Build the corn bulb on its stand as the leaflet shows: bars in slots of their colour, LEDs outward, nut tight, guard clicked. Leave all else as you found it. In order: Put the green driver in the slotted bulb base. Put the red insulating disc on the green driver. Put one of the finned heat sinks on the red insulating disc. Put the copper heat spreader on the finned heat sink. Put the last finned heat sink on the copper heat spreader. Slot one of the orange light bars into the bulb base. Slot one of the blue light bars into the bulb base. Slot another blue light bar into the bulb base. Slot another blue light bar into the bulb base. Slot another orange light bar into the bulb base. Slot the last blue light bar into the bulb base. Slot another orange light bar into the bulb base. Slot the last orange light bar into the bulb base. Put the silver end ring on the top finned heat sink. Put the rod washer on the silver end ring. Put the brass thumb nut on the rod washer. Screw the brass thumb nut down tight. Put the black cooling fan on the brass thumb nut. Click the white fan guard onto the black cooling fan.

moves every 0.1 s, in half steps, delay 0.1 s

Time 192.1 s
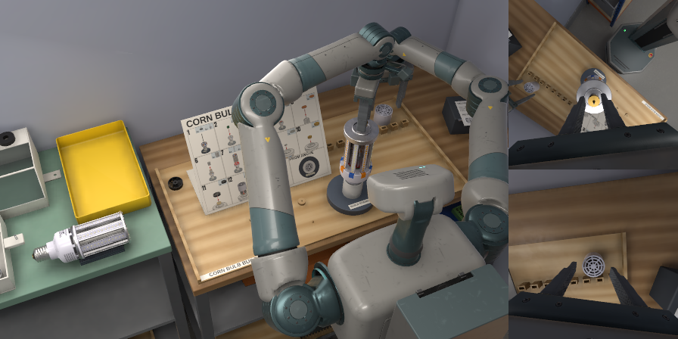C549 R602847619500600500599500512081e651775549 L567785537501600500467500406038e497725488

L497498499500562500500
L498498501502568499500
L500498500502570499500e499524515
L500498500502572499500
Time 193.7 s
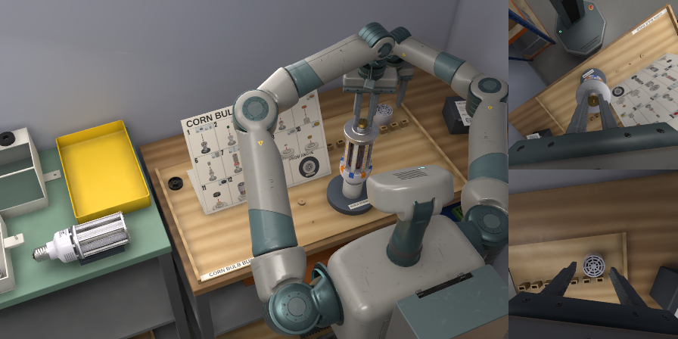C549 R601847619500600500599500512081e650775549 L567785537500600499400500508023e496735494

L503498501501528497500
L502498499501528497500
L503498501501528497500
L502498499501528497500
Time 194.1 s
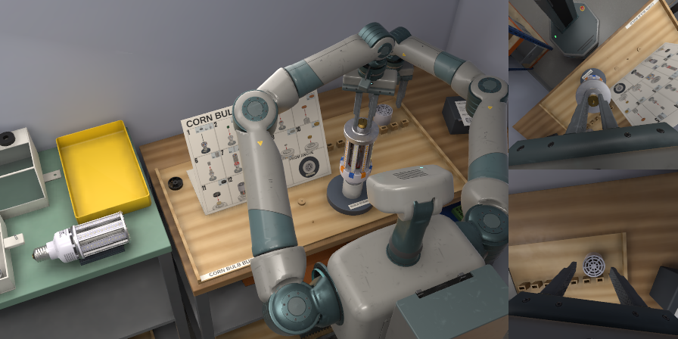C549 R601847619500600500599500512081e650775549 L567785537500600499402500521023e496736495

L502498499501528497500
L502498499501528497500
L503498501501526497500
L502498499501520497500
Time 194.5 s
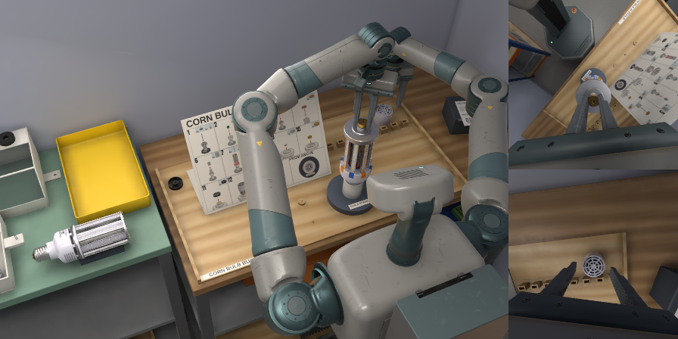C549 R601848619500600500599500512081e650775549 L567785537500600499406500533023e496737495

hold
hold
hold
L503498501501516497500
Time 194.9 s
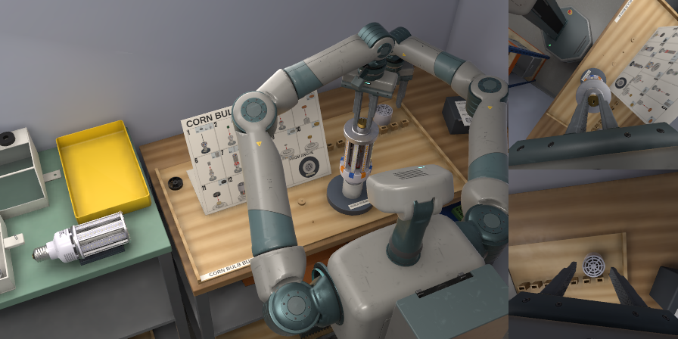C549 R601848619500600500599500512081e650775549 L567785537500600499407500538023e496738496

L503500501503528497500
L503500501503538497500e499508504
L503500501503542497500
L503500501501542497500
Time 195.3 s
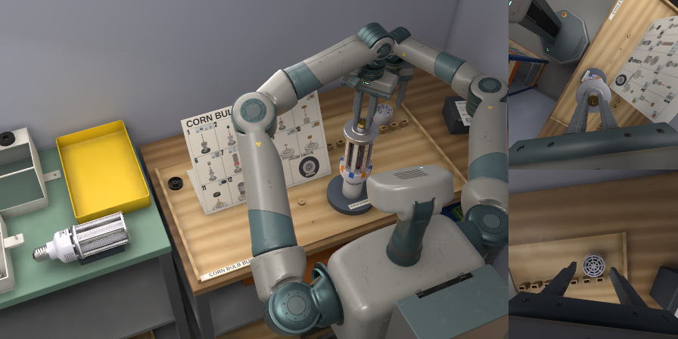C549 R601847619500600500599500512081e651775549 L567785537500600500413500549023e496739496

L503500501501542497500
L503500501501542497500
L503500501501544497500
L503500501501544497500
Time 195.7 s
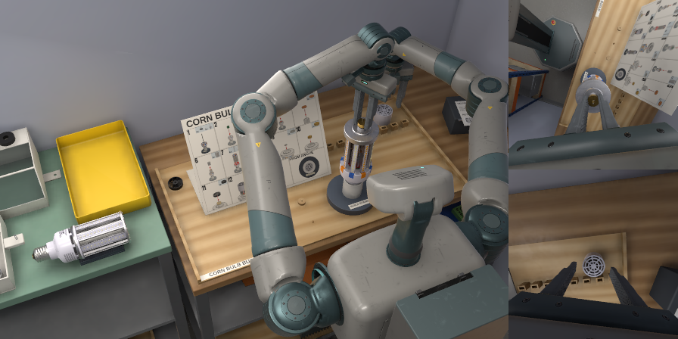C549 R601847619500600500599500512081e650775549 L567785537500600500425500566023e496740496

L503500501501542497500
L502500499501532497500
hold
hold
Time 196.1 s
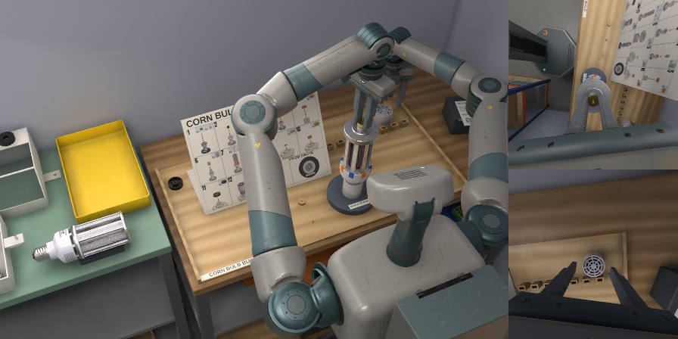C549 R601847619500600500599500512081e650775549 L567785537500600499438501578023e496741497

hold
hold
L499498498500500500500
hold
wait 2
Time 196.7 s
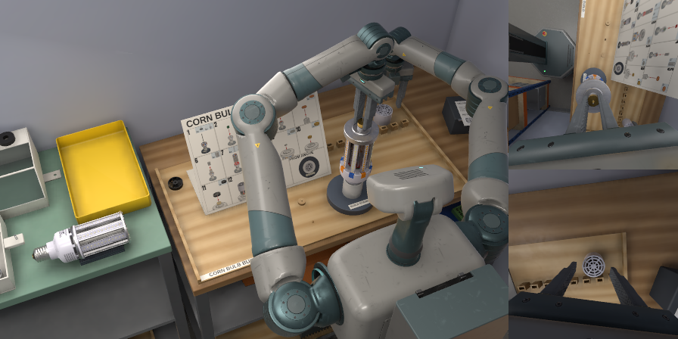C549 R601848619500600500599500512081e650775549 L567785537500600499439501579023e496742497

L499498496
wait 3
L499498498500500500522
hold
hold
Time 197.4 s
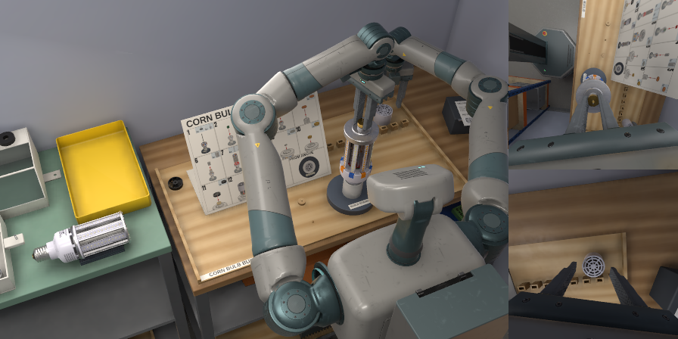C549 R602848619500600500599500512081e651775549 L567785537500600499439500579038e496741497

L499498496
L499492496502498499500
L501472497502486499500
L499448498502466499500
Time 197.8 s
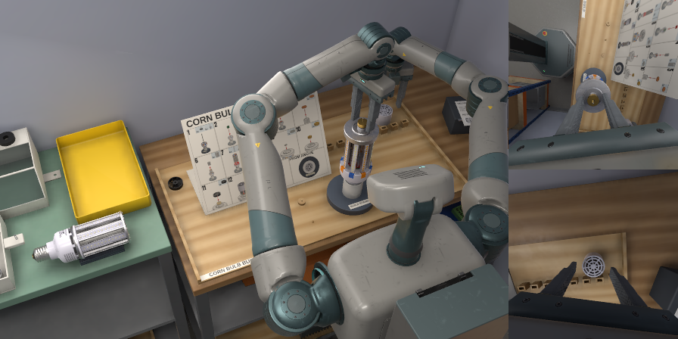C549 R601848619500600500599500512081e651775549 L567785537500600500438500579045e496741497

L487434498502446499500e506452479
L463436496500434500503e486434465
L420462493498426501500e444446460
L378488488496424501500e406470460
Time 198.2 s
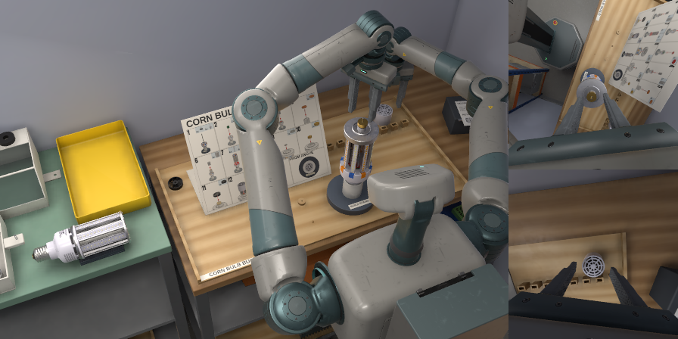C549 R602848619500600500599500512081e651775549 L564775537500600500418500558048e496734494

L348510485494420502500e379496460
L332520484494418500504e370508457
L330524483492414501500e370514453
L330524483492414501500e375518447
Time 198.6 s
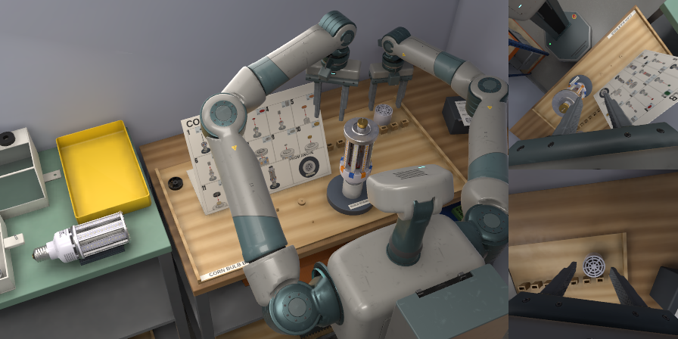C549 R601848619500600500599500512081e650775549 L540777536500600497401501516052e479730487

L330522483491414499500e380520443
L329522485491414499504e386522437
L329522485493414498500e391524433
L329522485493414498500e399526430
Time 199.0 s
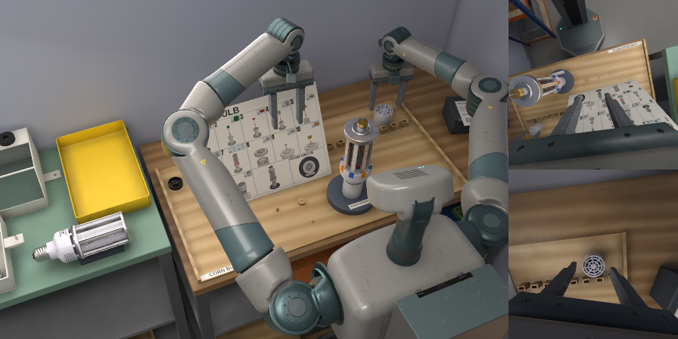C549 R601848619500600500599500512081e651775549 L513781533504600493405501468056e458733477

L331522485492414496500e405528430
L331522485494414496505e413526430
L331524487494414496500e420530430
L329524487496416495500e427530432
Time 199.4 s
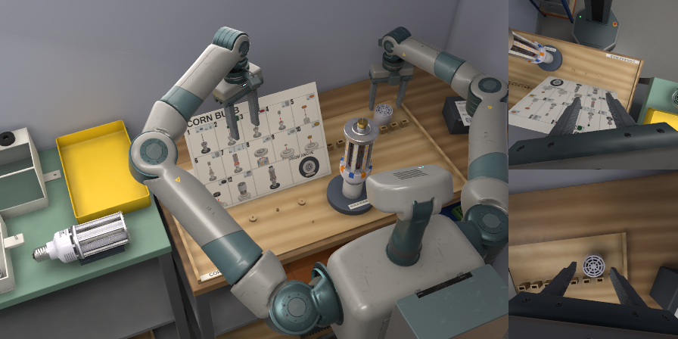C549 R601847619500600500599500512081e651775549 L485785531510599493432501427061e441737464

L329524487496416493500e434532434
L331526491496416493504e442536441
L336538500498416494500e452538451
L346556513498418494500e461544466
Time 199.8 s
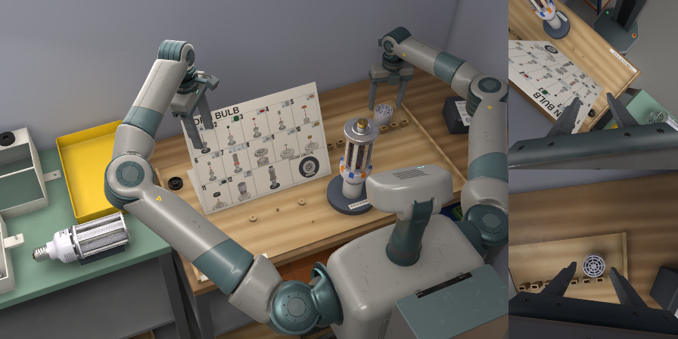C549 R601847619500600500599500512081e651775549 L457789530517598496474501404065e429742452

L370586533499426496500e474552492
L397612551499436496500e487560517
L430632568501450497500e499566540
L456644578502462499500e510570556
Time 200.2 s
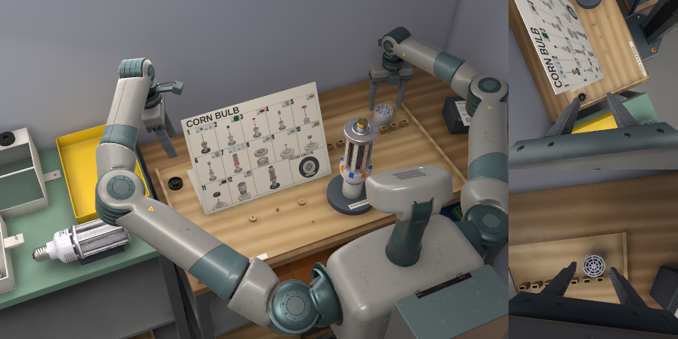C549 R601847619500600500599500512081e651775549 L436803535521598503515500401065e424750448

L475648578502472499500
L484646573502478499500
L494638557502484499500
L499628540503490501500e516566541
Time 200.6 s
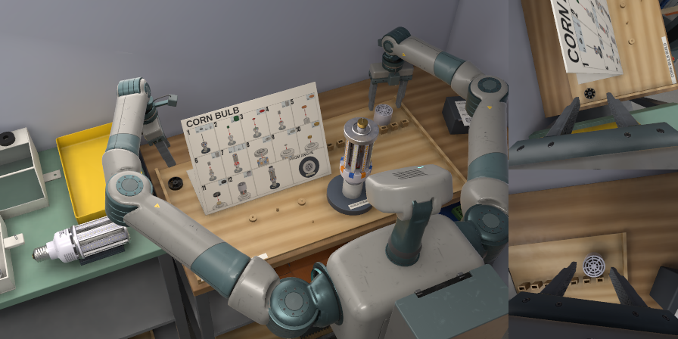C549 R601848619500600500599500512081e651775549 L431827548521598507532500405065e425761457

L506622525
L507614515
L507598508
L506578504
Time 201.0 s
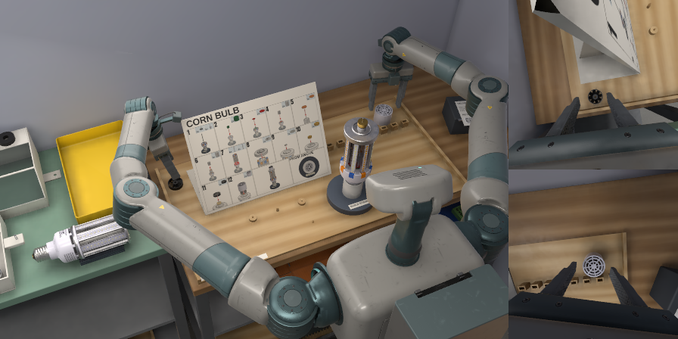C549 R601847619500600500599500512081e651775549 L431847552520598508534500406065e427771462

L505546503
L504522499
hold
hold
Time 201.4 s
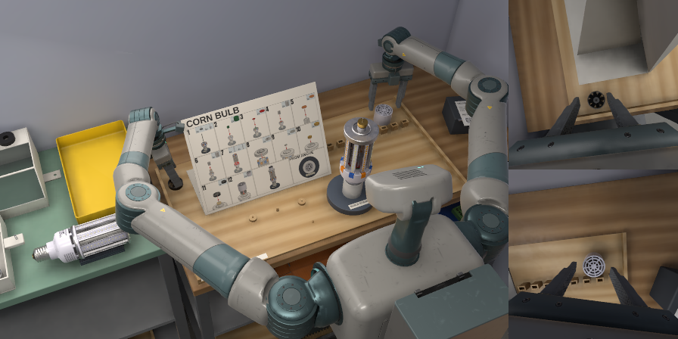C549 R601847619500600500599500512081e651775549 L432855553520598508534501406065e427777463

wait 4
L501496497
hold
hold
hold
L501512491498496501500
L502526487498492501500
L501536485e500512500
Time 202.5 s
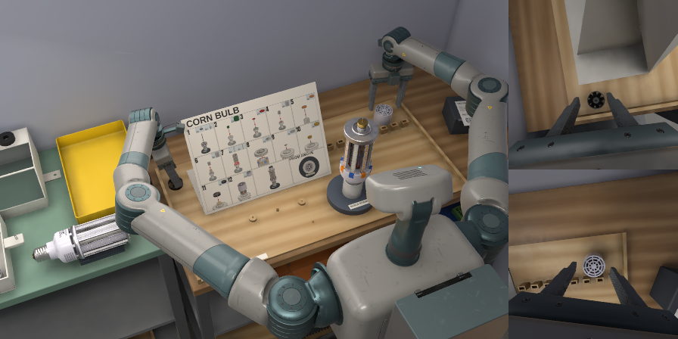C549 R601847619500600500599500512081e651775549 L432856552520598508535500406065e427777462

L501534489e502514506
L499522496
hold
hold
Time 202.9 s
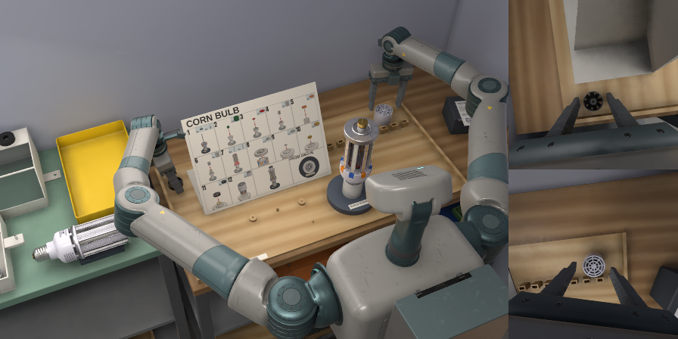C549 R601847619500600500599500512081e651775549 L432861551520598508538500407065e426779462

hold
L501498497
hold
L501498497500500500476
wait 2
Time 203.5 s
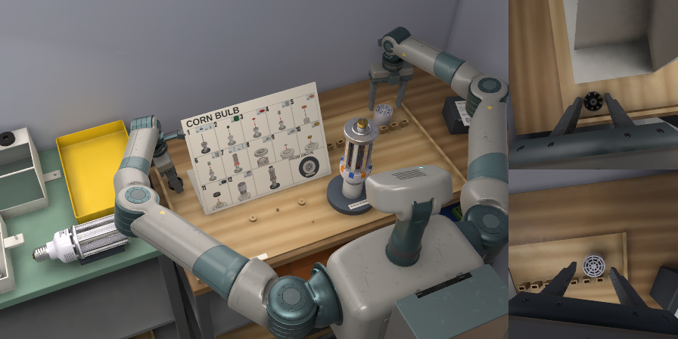C549 R601847619500600500599500512081e651775549 L432861551520598508538500407046e426779462

L501498497
L501480491
L500448481
L502410461
L506380441e471434444
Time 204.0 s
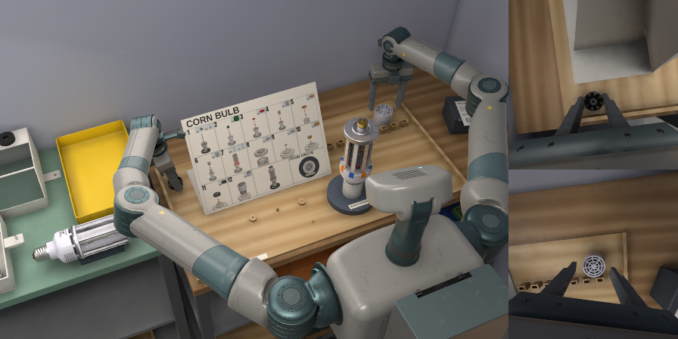C549 R601848619500600500599500512081e651775549 L432859550520598508538500407046e425778461

L517366425
L528362415
L547364413
L566370413e482436434
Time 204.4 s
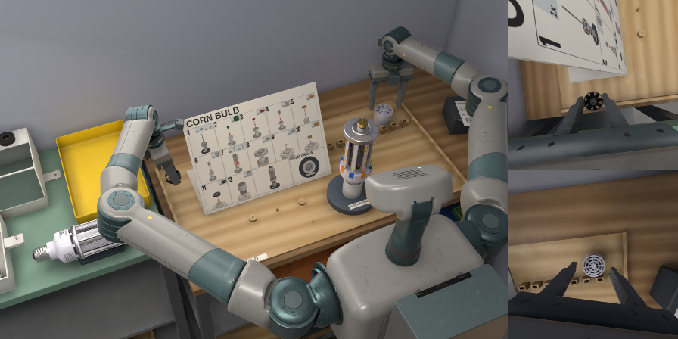C549 R601847619500600500599500512081e651775549 L434839540519598509538501407046e420767449

L587380418
L606390425
L621400434
L634410447e516444499
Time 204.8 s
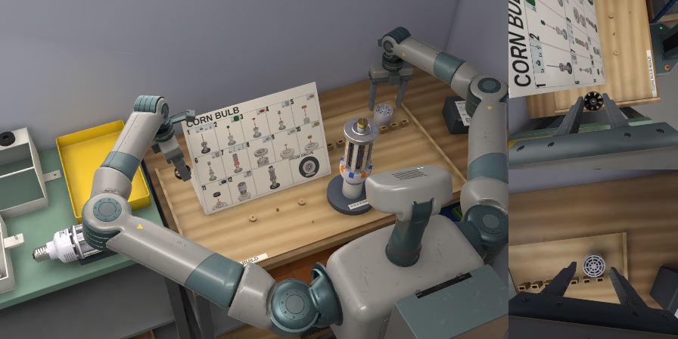C549 R601847619500600500599500512081e651775549 L446819527519598509538501407046e417757437

L645418460e527442518
L651424473e537438536
L657428484e546440550
L658430494e556438561
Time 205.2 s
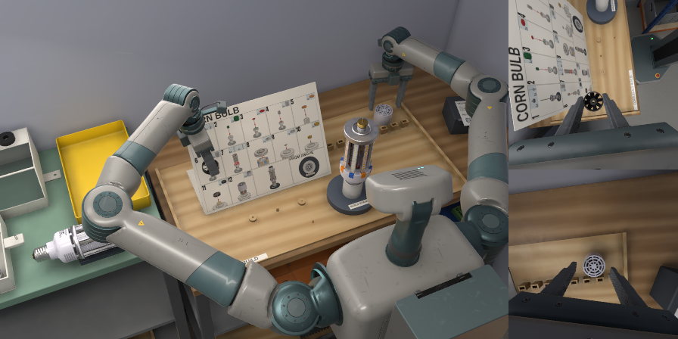C549 R601847619500600500599500512081e651775549 L468806520519598508538501407046e420747437

L659434502e566438571
L657434509e576438576
L657436515e585438579
L655436522e594440580
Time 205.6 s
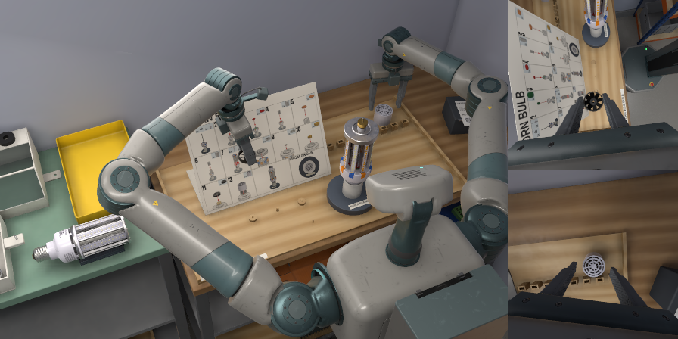C549 R601847619500600500599500512081e651775549 L493795520519598508538500407046e430736447

L656438526e603442582
L654438531e611446581
L653438535e619452578
L652438540e626456576
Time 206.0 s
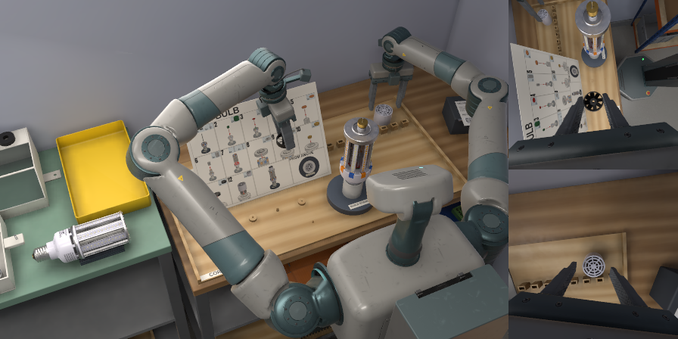C549 R601847619500600500599500512081e651775549 L518785525519598507538500407046e446726460

L651440542e632462572
L652444544e639468568
L650450545502500499500e641476563
L647462542e644486559
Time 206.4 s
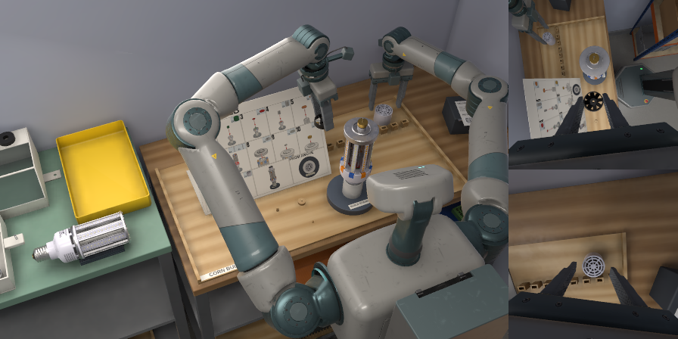C549 R601848619500600500599500512081e651775549 L543775532519598507537499407046e467718472

L626484532e620498549
L591514514e577508535
L551534500e533514523
L519538494e507514515
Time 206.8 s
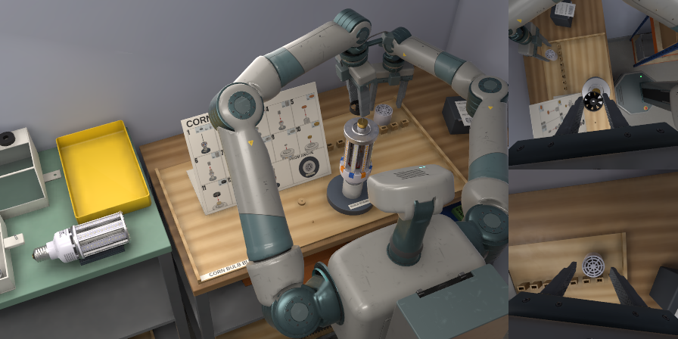C549 R602848619500600500599500512081e651775549 L565772539518598507537500407046e487716480

L504528492
hold
L501504496500502500500
hold
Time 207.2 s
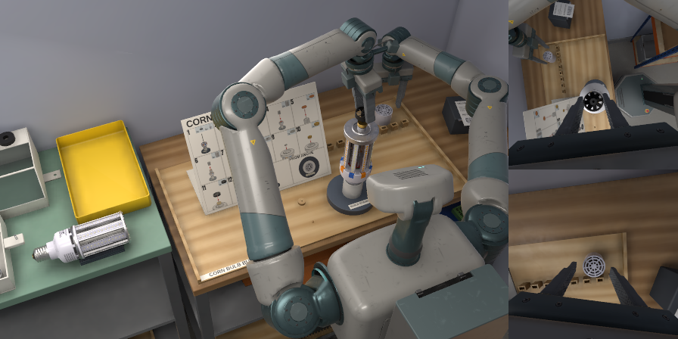C549 R601847619500600500599500512081e650775549 L568777538519598508537500407046e488718481

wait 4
L497498497
hold
hold
L496500495
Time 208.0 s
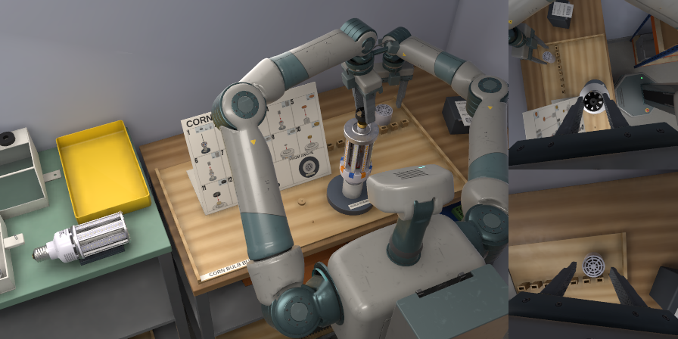C549 R601848619500600500599500512081e651775549 L568777538519598507537500407046e487718481

L496500493
L493502492
L496506493
L496508495
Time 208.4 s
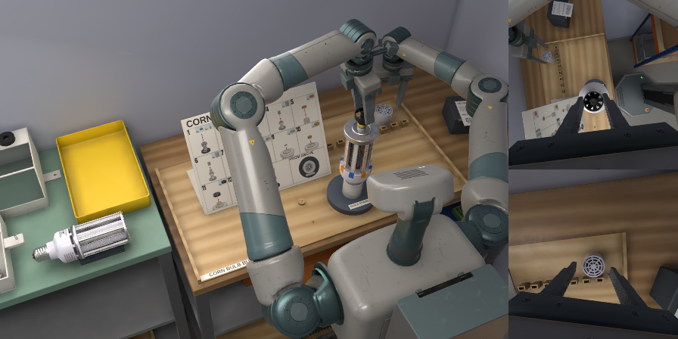C549 R601848619500600500599500512081e651775549 L567777538519598507537500407046e487718481

L499512496
L499512498
L499516498
L499498498
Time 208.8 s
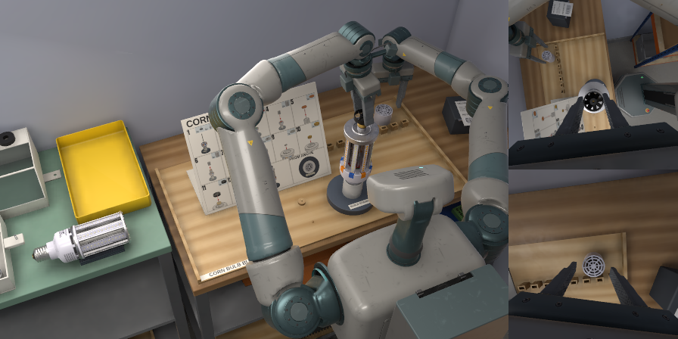C549 R601847619500600500599500512081e651775549 L567778537520598508537500407046e486718481

hold
hold
hold
hold
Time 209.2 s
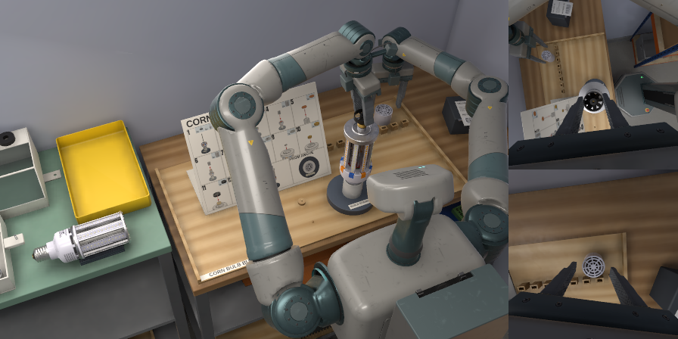C549 R601848619500600500599500512081e650775549 L567779538519598507537500407046e486719481

hold
L499490496
L499486496
L499486496
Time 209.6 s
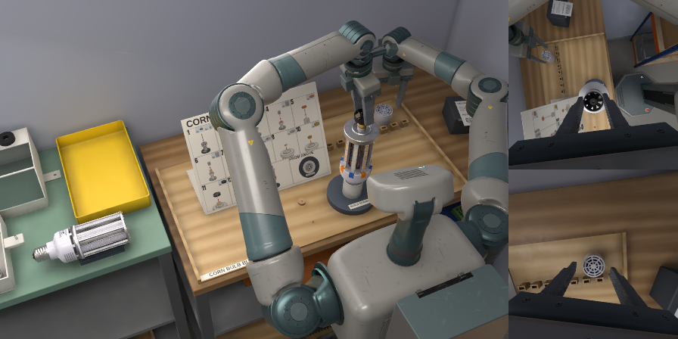C549 R601848619500600500599500512081e651775549 L567778538519598507537500407046e486719481

hold
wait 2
L499498498
L502500499
L504500501
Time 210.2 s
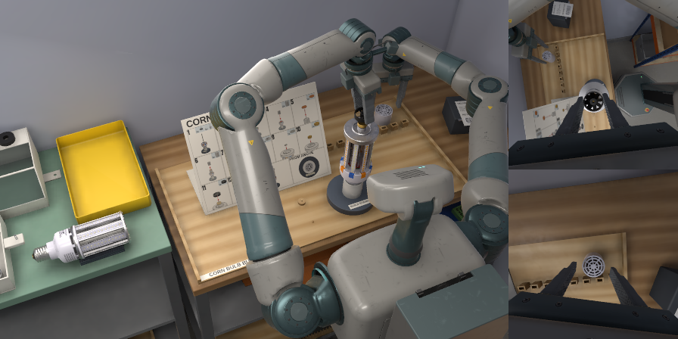C549 R601848619500600500599500512081e651775549 L567777538519598507537500407046e486718481

L504504499
L501508497
L499512496
L499512496
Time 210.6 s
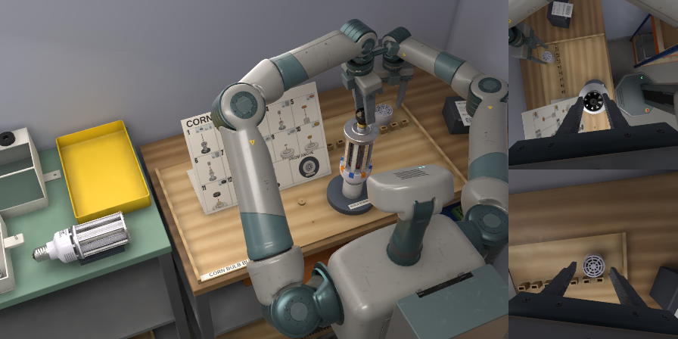C549 R602848619500600500599500512081e651775549 L568778538519598507537500407046e487719481

L499512498
L499512498
L499512498
L499512498
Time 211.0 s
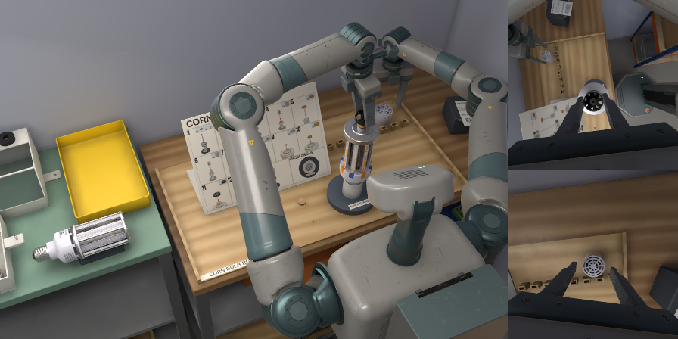C549 R601848619500600500599500512081e651775549 L568780538519598507537500407046e487720482

L499512498
L499512498
hold
L499506498
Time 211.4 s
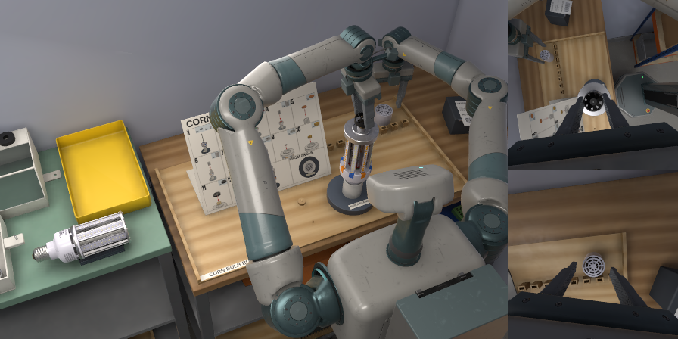C549 R601847619500600500599500512081e650775549 L568782538519598507537500407046e486721483

Le504500501
hold
L499498498e501506504
hold
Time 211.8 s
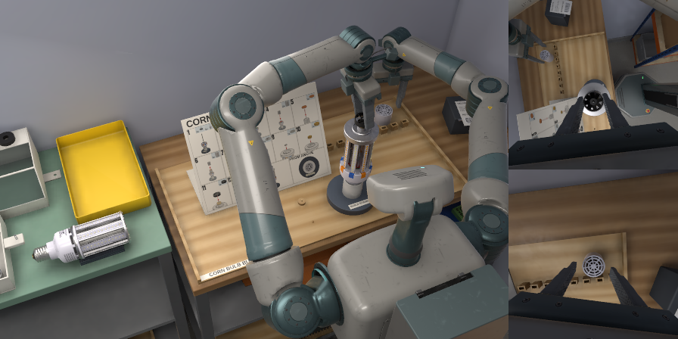C549 R601848619500600500599500512081e650775549 L568782538519598507537500407046e486720482

hold
hold
hold
hold
R499522498
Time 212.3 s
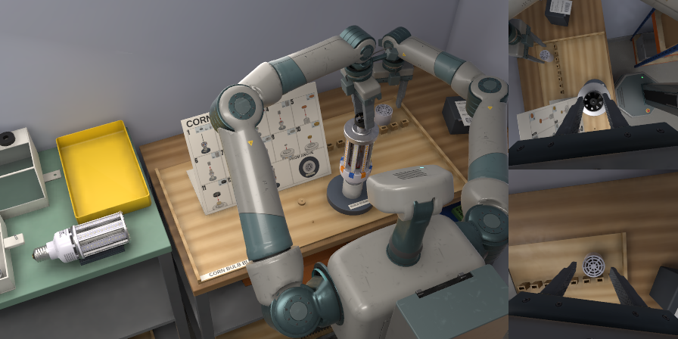C549 R601848619500600500599500512081e650775549 L568782538519598507537500407046e486721483

R499544498
R499556498
R499550498
R500530500
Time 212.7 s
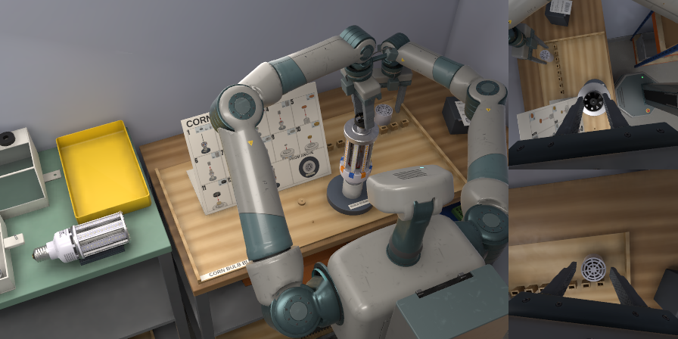C549 R601854619500600500599500512081e650778549 L568782538519598507537500407046e486721483

hold
hold
R499498498
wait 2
R499498496500500500467 L499498498500500500520
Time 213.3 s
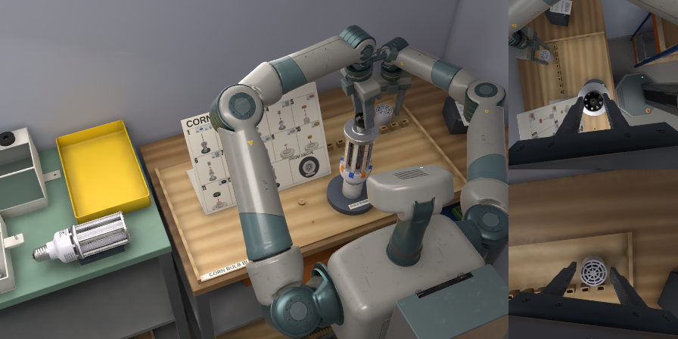C549 R602857620500600500599500512081e650780550 L568782538519598507537500407046e486721483

hold
hold
hold
R497480492 L492488494
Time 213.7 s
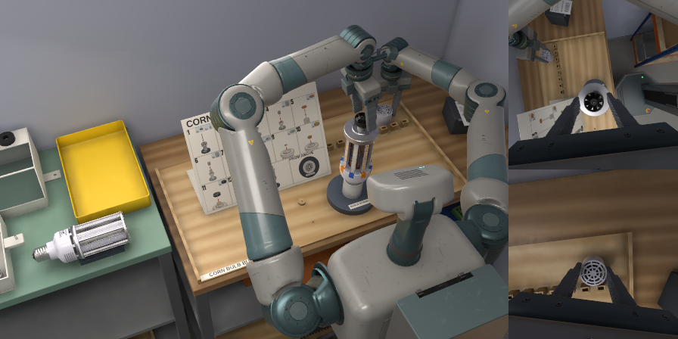C549 R601857619500600500599500512057e650780550 L568782538519598507537500407066e486721483

R495452485 L480470490
R487414468 L453464478501500502500
R480384446 L414474457499500504500e431488464
R473366425 L380496439498500507500e406492453
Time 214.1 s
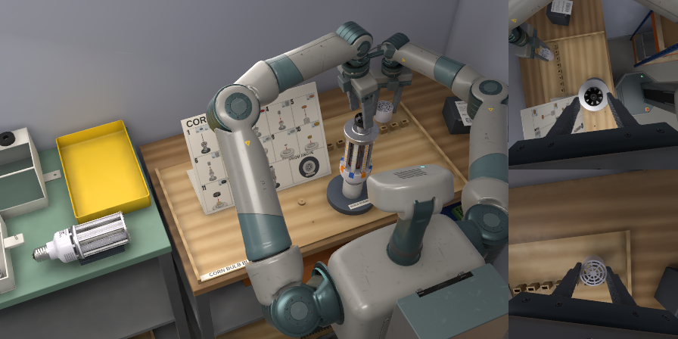C549 R601850617500600500599500512057e652777549 L564778537519598507537500407066e484720481

R470362409 L358516427496500512500e391498444
R467362401 L349530426494500515500e391508444
R465366396 L346538429493500517500e394514442
R465370394 L343542434491500518500e400518441
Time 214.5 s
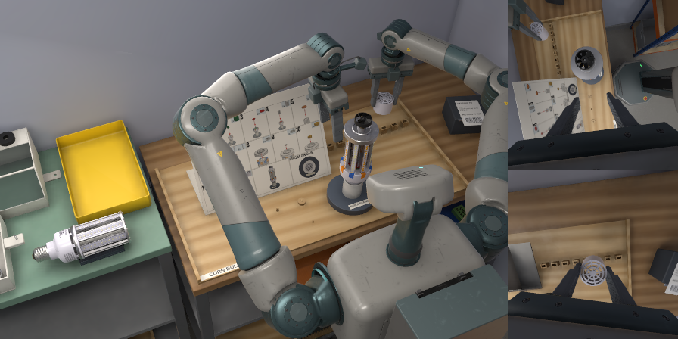C549 R596828603500600501599500512057e658767546 L542781526513599506537501407066e467718472

R461372391 L343540439492500520500e406520441
R461372389 L353532446491500518500e418522445
R458372387 L376522457494500515500e434520453
R456372388 L412512470
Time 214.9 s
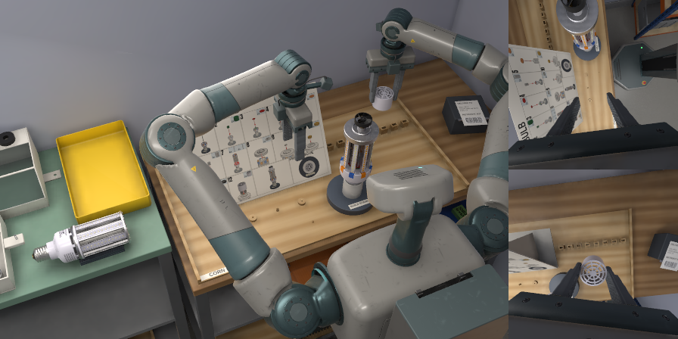C549 R590807586500600501599500512057e662756542 L517787516503600502537500407066e451721461

R454374389e475426483 L450506483
R450376388e470408474
R449378386499500498500e466400469 L494500496499500503500
R447380385e461404466
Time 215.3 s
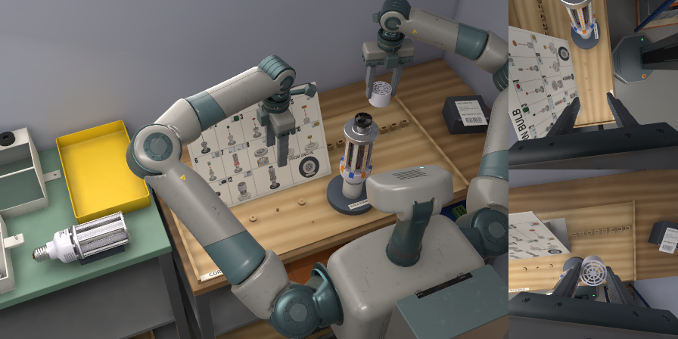C549 R583787569500600501599500512057e660744539 L508788514501600501537500407066e445723456

R444386382e457398460
R441402380e456406458
R437424380498500501500e456418462
R444462394e461448477
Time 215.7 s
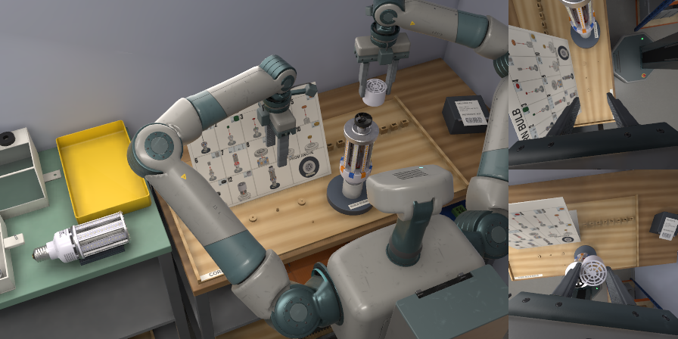C549 R574770550501600501599499512057e654727532 L508788514500600500537500407066e445723457

R456506420e473480494
R473536452e487502504
R488542477
R497530491
